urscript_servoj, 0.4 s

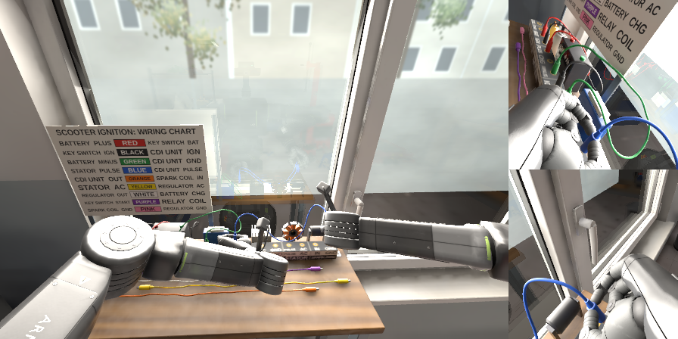R joints 100 45 -107 106 -142 83 -24, 596 -254 115, 61 20 -77, 31 -95 0, 1, tips 18 34 106, 18 57 108, 6 45 65, -10 42 57, -22 41 52. L joints 91 1 -118 81 -147 102 19, 612 40 74, 90 -6 -44, -7 -100 -1, 1, tips 17 -34 106, 18 -57 108, 7 -45 65, -10 -43 57, -21 -41 52. Torso joints 276. Base. Camera 114 -5 548, 90 -3 -43, -3 -100 0
servoj([1.7397, 0.7894, -1.8738, 1.8582, -2.4760, 1.4522, -0.4214]) # right
rq_move(251) # right
set_thumb([0.018, 0.034, 0.106]) # right
set_index([0.018, 0.057, 0.108]) # right
set_middle([0.006, 0.045, 0.065]) # right
set_ring([-0.010, 0.042, 0.057]) # right
set_little([-0.022, 0.041, 0.052]) # right
servoj([1.5955, 0.0144, -2.0522, 1.4086, -2.5616, 1.7742, 0.3300]) # left
rq_move(251) # left
set_thumb([0.017, -0.034, 0.106]) # left
set_index([0.018, -0.057, 0.108]) # left
set_middle([0.007, -0.045, 0.065]) # left
set_ring([-0.010, -0.043, 0.057]) # left
set_little([-0.021, -0.041, 0.052]) # left
set_torso([0.276])
set_base([0.000, 0.000, 0.0000])

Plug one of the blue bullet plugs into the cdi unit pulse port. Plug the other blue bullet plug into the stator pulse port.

servoj([1.7382, 0.7869, -1.8739, 1.8575, -2.4768, 1.4528, -0.4198]) # right
rq_move(255) # right
set_thumb([0.018, 0.038, 0.105]) # right
set_index([0.019, 0.054, 0.107]) # right
set_ring([-0.010, 0.043, 0.057]) # right
set_little([-0.021, 0.041, 0.052]) # right
servoj([1.5900, 0.0152, -2.0563, 1.4058, -2.5653, 1.7709, 0.3336]) # left
rq_move(255) # left
set_thumb([0.018, -0.038, 0.105]) # left
set_index([0.019, -0.053, 0.106]) # left
set_little([-0.021, -0.041, 0.053]) # left
set_base([0.000, 0.000, -0.0003])
